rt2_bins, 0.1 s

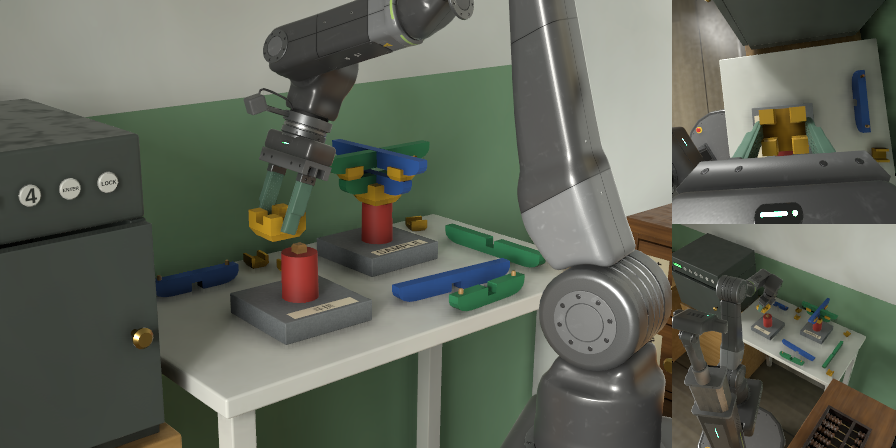R 531 -81 932, 18 33 -92, 88 -48 0, 58. Base. Camera -103 1054 1310, 41 -87 -28, -90 -43 -1

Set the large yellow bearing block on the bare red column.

0 123 123 127 128 128 128 145 128 128 128
